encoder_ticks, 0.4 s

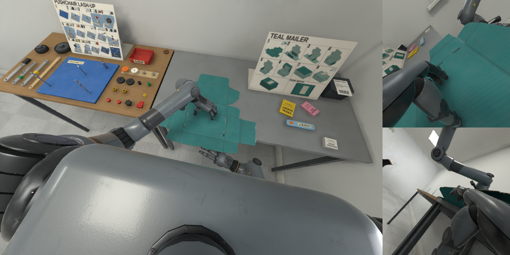R joints -24 15 -12 86 113 -70 -123, 276 -46 721, 27 75 -60, 15 59 80, 96, tips 17 -37 106, 32 130 106, 6 130 108, -20 130 105. L joints 19 20 -35 96 56 -74 -52, 479 18 818, 2 -2 -100, 1 100 -2, 83, tips 17 4 124, 28 -97 125, 6 -95 125, -17 -98 121. Torso joints 723. Base. Head 12 66. Camera 102 14 1455, 41 9 -91, 21 -98 0
1779,2215,1908,3032,3329,1252,645,96,17,-37,106,32,130,106,6,130,108,-20,130,105,2259,2276,1654,3143,2687,1207,1457,83,17,4,124,28,-97,125,6,-95,125,-17,-98,121,723,0,0,2048,2185,2795

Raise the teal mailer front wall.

1711,2338,1842,3311,3150,1439,928,96,17,-37,106,32,129,107,6,131,107,-21,131,104,2268,2266,1641,3099,2679,1217,1450,86,16,0,124,28,-98,125,6,-108,126,-18,-98,121,722,0,0,2048,2185,2795
